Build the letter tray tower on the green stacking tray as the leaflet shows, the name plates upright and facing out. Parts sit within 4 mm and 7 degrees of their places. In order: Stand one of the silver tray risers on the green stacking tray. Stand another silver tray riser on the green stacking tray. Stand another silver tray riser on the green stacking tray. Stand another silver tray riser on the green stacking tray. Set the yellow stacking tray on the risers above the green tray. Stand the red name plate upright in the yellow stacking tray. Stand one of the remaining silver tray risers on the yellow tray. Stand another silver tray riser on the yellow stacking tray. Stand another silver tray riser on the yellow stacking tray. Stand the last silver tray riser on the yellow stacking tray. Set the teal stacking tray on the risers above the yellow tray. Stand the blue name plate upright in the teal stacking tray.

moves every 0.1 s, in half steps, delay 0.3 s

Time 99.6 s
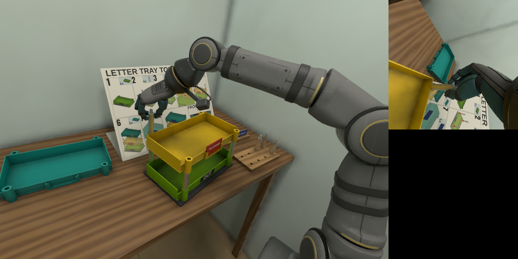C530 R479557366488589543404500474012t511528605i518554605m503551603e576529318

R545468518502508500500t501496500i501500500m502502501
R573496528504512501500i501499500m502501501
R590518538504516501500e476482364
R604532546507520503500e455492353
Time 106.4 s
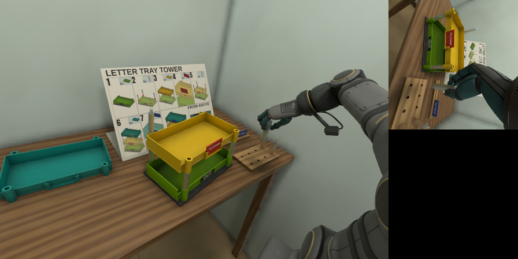C530 R565564379506586551401501510009t512530605i518552605m503550603e565531280

R387474429496474501500e489524463
R387474429496474501500e480524471
R387474431496476501500e476524475
R387476431496476501500e479522479
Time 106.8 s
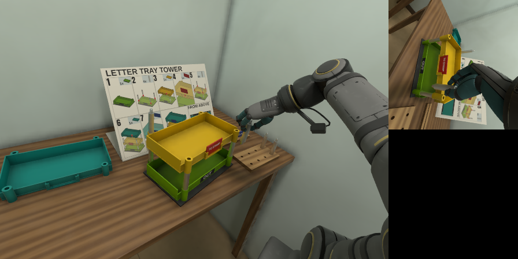C530 R543559365498587550400501494009t512530605i518552605m503550603e563536270

R389480433496476503500e488516484
R398486436496478503500e494512487
R420498451498482502500e490512487
R445510468498488502500e490512489
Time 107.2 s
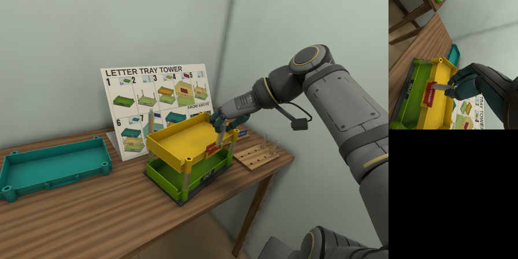C530 R523554352492588548402501480009t512530605i518552605m503550603e559540266

R471512484
R489508495498496500500
R498502500
hold
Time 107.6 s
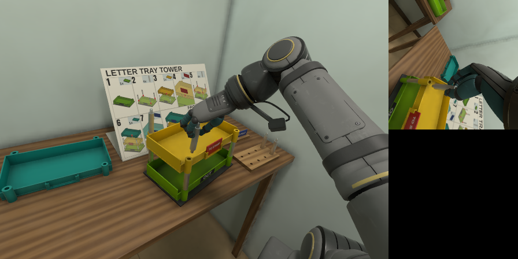C530 R508554342486588545405501469009t512530605i518552605m503550603e557543263

hold
hold
R500500502499500494500
R500502502499500490500
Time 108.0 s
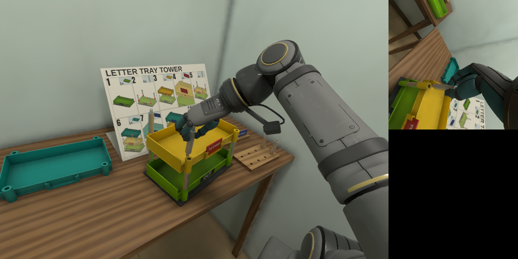C530 R506555341485588544405500468009t512530605i518552605m503550603e557543263

R500504502499500490500
R500506502
R500506502
R500506502
R500508502
